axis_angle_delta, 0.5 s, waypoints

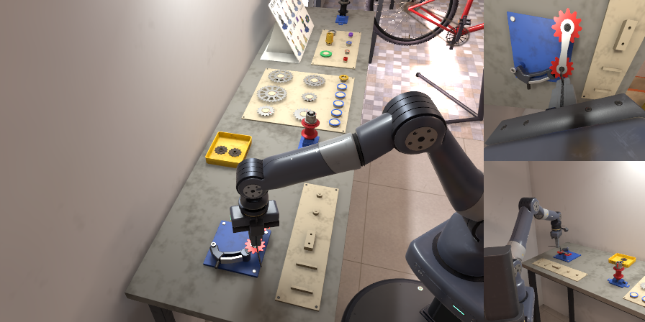R 540 -273 100, -1 0 -100, -93 37 1, 3. Base. Camera 838 255 929, -34 -66 -67, -87 49 -4

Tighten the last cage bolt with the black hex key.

position: 0.0 0.0 -0.2; rotation: -0.34 -0.12 -0.93 1.1; gripper: 0.0
base: 0.0 0.0 0.0
